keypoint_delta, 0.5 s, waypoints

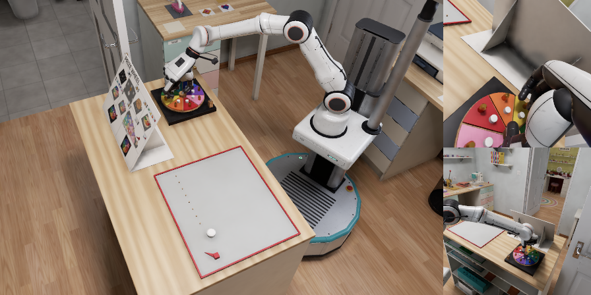R -140 1187 1342, -6 100 -4, -80 -7 -60, 30, tips 23 30 157, 23 102 158, 9 62 105, -14 56 91, -30 55 83. Base. Camera 1267, 4 75 66, 100 -5 0

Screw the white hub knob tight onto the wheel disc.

R545499306505500505499501498t500500500i500500500m500500501r500501502l500500501
